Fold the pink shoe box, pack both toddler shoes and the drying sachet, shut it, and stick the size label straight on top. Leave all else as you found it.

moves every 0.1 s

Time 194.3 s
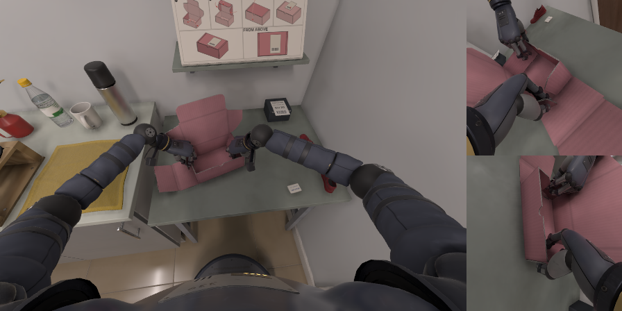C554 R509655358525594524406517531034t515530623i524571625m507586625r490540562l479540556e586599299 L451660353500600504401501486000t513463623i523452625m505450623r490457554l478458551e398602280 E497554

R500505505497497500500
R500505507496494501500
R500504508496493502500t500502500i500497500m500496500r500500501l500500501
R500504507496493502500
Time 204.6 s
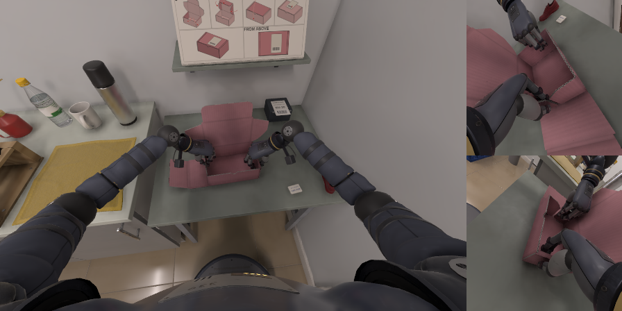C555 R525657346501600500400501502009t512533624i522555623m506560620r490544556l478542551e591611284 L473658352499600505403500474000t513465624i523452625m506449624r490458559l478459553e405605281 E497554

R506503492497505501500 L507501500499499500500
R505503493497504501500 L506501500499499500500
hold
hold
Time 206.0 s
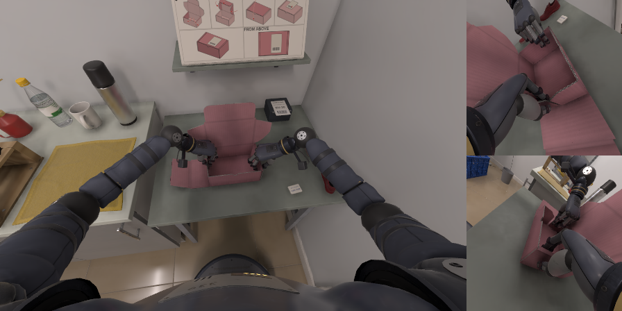C555 R527656344478597500403478500009t513533624i522555623m506560620r490545557l478542551e594613277 L475658352499600504404500473000t513465624i523452625m506449624r490458559l478459553e406605282 E497554

R501506498497499512500
R500506498497500502500t507534484i499488494r500499499
R498506498496501492500
R497506498496501488500t506535484i498484493m500496500
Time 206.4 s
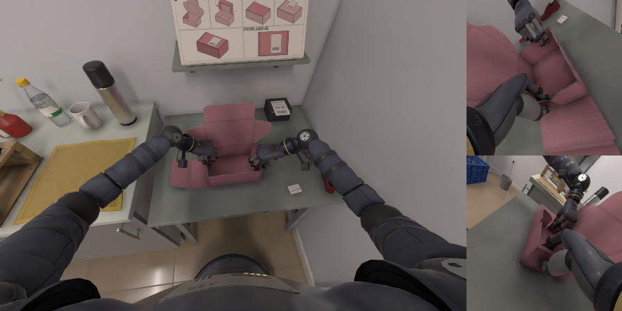C555 R527656344473596500404473498009t514534624i523556623m506561620r489545557l478542551e594614277 L474659352499600504404500473000t513465624i523452625m506449624r490458559l478459553e406605282 E497554

R496507498497500487500t506536484i496481492m500495499r500499499
R496507498497500486500
R497507498496500486500
R497508498496500486500i493482491
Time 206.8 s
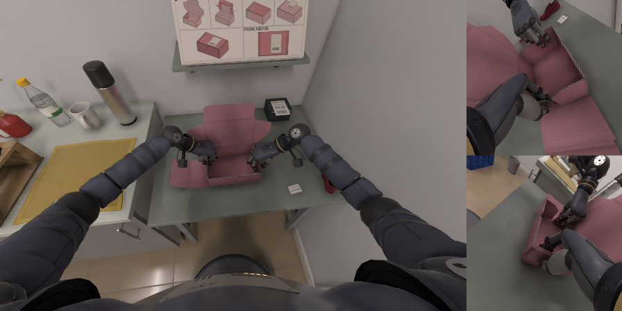C555 R527656344495600500400495500004t515536625i527554624m506558620r490544555l478542551e593611281 L475658352499600504404500473000t513465624i523452625m506449624r490458559l478459553e406605282 E497554

R497508498497499487500
R497507498497499491500
hold
R499506500
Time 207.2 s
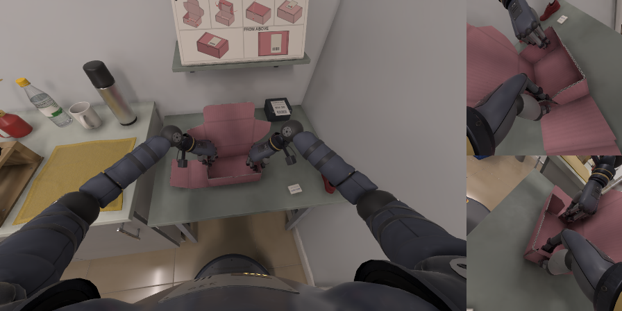C555 R526657344508600498400507499003t513537624i521554623m506557620r490544555l478542551e592610284 L475658352499600504404500473000t513465624i523452625m506449624r490458559l478459553e406605282 E497554

hold
R499506500499500500500t508531485i500487494m500500501 L500501501
R500509500499500501500t507523491i500491496m500504502
R500513500t506518494i500493498m500506503
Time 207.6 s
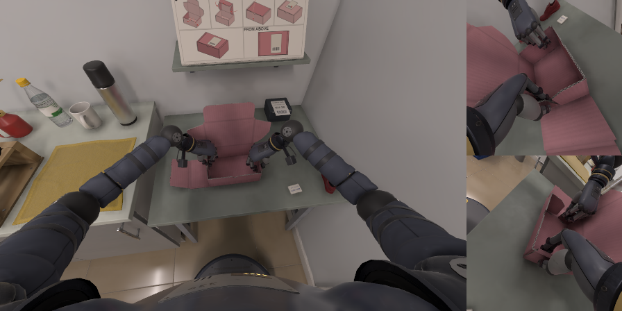C555 R526657344507600499400507499004t513536624i523554623m506558621r490544555l478542551e592610284 L475658352499600504404500473000t513465624i523452625m506449624r490458559l478459553e406605282 E497554

R500516499t503518494i499498500m500507502
R500519499t503515495i500499500m500506502
R501521499t502514496m500504501
R501524498t502513496i500501500m500503501
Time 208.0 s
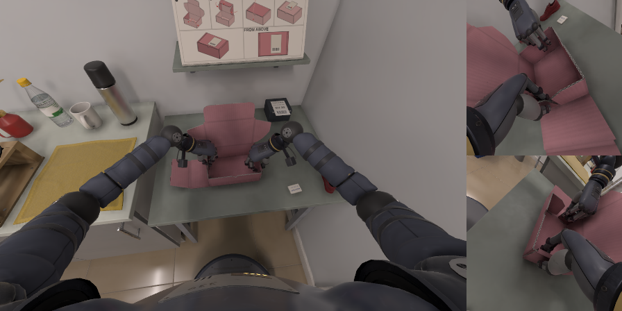C554 R526658345506600501400506499010t514534625i523554624m506566624r490543554l478542551e592610285 L474658352499600504404500473000t513465624i523452625m506449624r490458559l478459553e406606283 E497554

R502527498t502512496r500500502
R502528498495501499500t502512496m500502500
R503527497t502513496r500500504l501499501
R504526497t502513497m500501500r500500505
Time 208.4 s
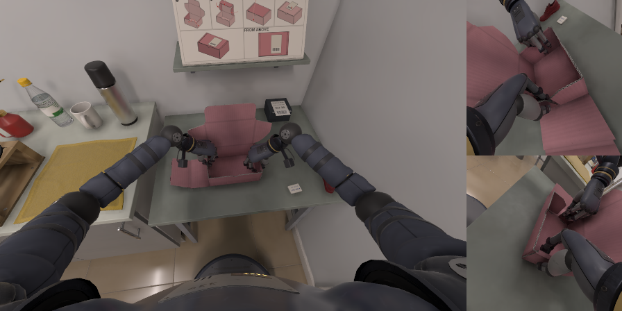C554 R526659346507600503400507499016t514531625i523555624m506569624r490542551l478542551e591611285 L475658353499600505404500473000t513465624i523452625m506449624r490458559l478459553e406606283 E497554

Ri500501500r500500506
Rl501500501
R501502503499500500500r499500507
hold
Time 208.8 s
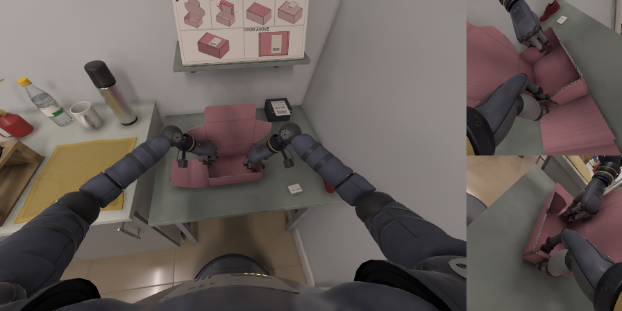C554 R526658345509600504400509498015t514532625i523556624m506569624r490542553l478541552e592610284 L475658352499600504404500473000t513465624i523452625m506449624r490458559l478459553e406605283 E497554

Rt501512497 L501501503
Rl500500501 L500500501500500500500
R500506500
Rm500501500
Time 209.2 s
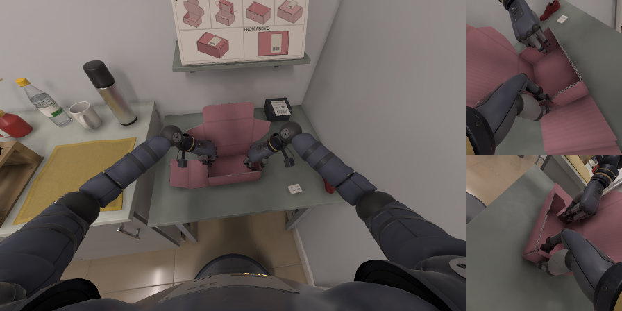C555 R525658346507600504400508498014t514533625i523556624m506569624r490543555l478541553e591610284 L475658352499600504404500473000t513465624i523452625m506449624r490458559l478459553e406605282 E497554

hold
R500508500
R502518498496501501500l501499500
R504527496494501501500r500499504
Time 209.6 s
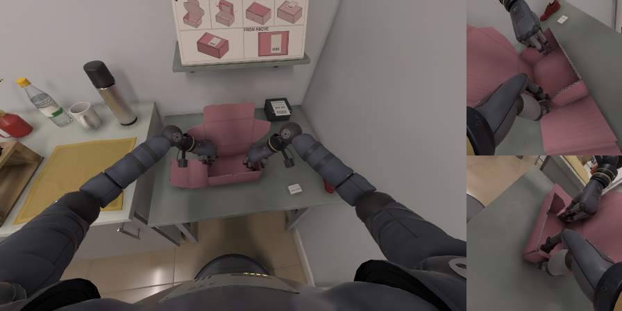C554 R525659346506600504400506499016t514532626i523556624m506570624r490543554l478541553e591611284 L475658353499600505404500473000t513465624i523452625m506449624r490458559l478459553e406606283 E497554

R505529496493501500500
R505528496493500499500i500500501
hold
hold
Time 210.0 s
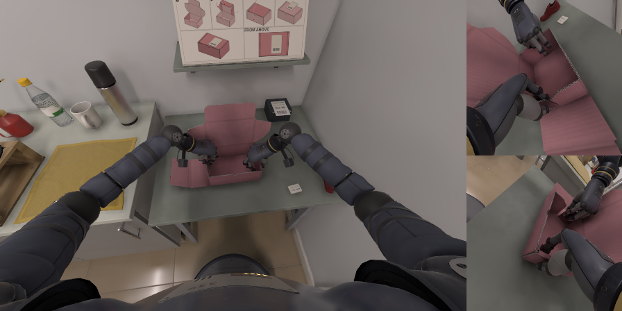C554 R525659347506600504400506498017t514530626i523556625m506570624r490542552l478540553e591611285 L475658353499600505404501473000t513465624i523452625m506449624r490458559l478459553e407605283 E497554

hold
hold
hold
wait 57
R505523497493501501500t502517496i500499499m500498500r500500507l501500501 Lt501495499m500501499
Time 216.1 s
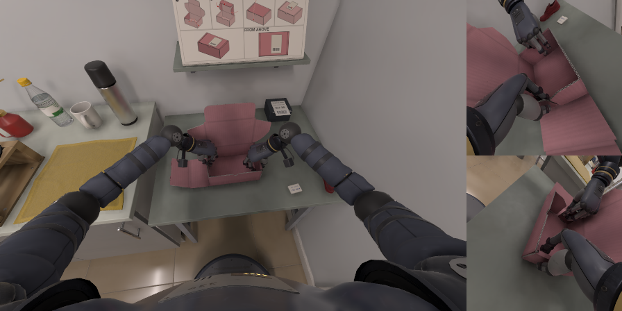C554 R525659347507600504400507498017t514530626i523556625m506570624r490542552l478540553e591611285 L475658353499600505404500473000t513465624i523451625m506449624r490458559l478459553e406605283 E497554

R504519498493500502500t503527491i499493497m500493498 L501502503t500499500m500501500
R504516500494500503500t505539483i498488495m499488496l501500500 Lt500501500i500499500m500499500
R502513501494500503500t506542479i498488494m499488495r500500505l500501499 L501501503t500502500i500497501m500497500
R501513501i498491496r500500504l500501498 Lt501503500i501492502m500496500
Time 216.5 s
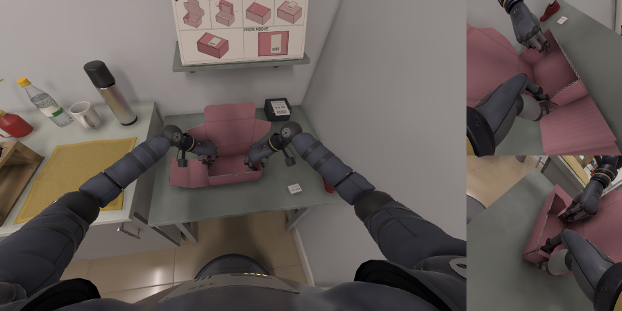C554 R525659346505600503400505496006t514533625i522550623m505558620r490543553l478541553e590610285 L475657352499600505404500473002t512467625i523452625m506448624r490458559l478459553e406605283 E497554

R501513501495501502500t506541480m500498500r499500503 L500499502t501499499i500498500m500500501
L500481497t501504499i500493500m500494500r500500501l500500501
R500513501 L499463492t501502500i500490500m500495500r500500502
R499513500i499489495 L497458491500498499500t502510500i501482500m500487500r500500503l500500502
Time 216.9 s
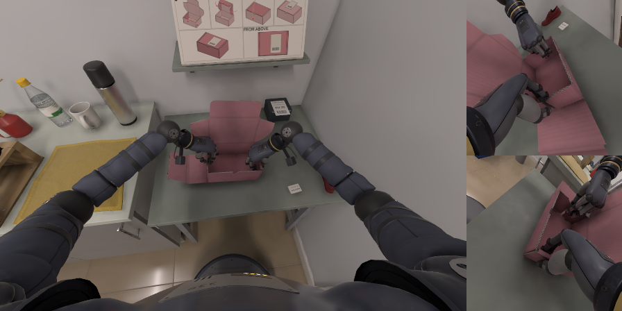C554 R526659346504600502400504496004t514535625i522553624m505556620r490543553l478541552e590610285 L474648350499600505404500473011t513470624i523445626m506442624r490458560l478459554e402603282 E497554

Rr500501503 L494463491500496499500t502517500i500481500m500481501r500500503
L488475492500492497500t501523500i500480500m500479501l501502503
L483487494500488496500t500519500i500479500m500479500r500500502l501502503
L479495494499486495500t500509500r500500502l501501503
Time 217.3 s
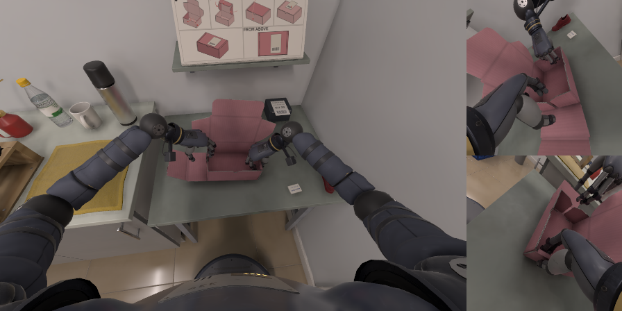C554 R525659347503600501400503497004t514535625i523553624m505556620r490543553l478541552e590610285 L471637346501600506407503464052t515490624i523423626m506422626r490458563l478460557e394600277 E497554

L476498494500484494500r500500502
L475500495500483494500l500500502
L476500495500483494500r500501501l500500501
L477499495500484494500
